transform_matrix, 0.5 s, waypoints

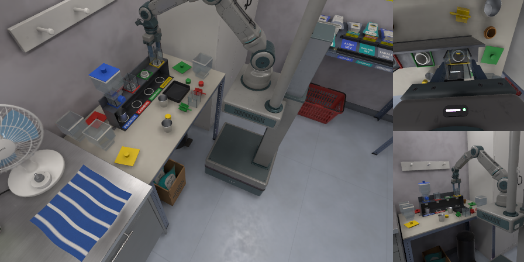R 641 95 210, 0 0 -100, -4 -100 0, 57. Base. Camera -49 995 940, 25 -54 -80, -90 -43 0
matrix: 0.999 -0.038 0.001 0.641 -0.038 -0.999 -0.005 0.095 0.002 0.005 -1.000 0.210; gripper: 0.057
base: 0.000 0.000 0.000

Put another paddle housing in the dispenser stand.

matrix: 0.999 -0.038 0.002 0.642 -0.038 -0.999 -0.005 0.095 0.002 0.005 -1.000 0.198; gripper: 0.051
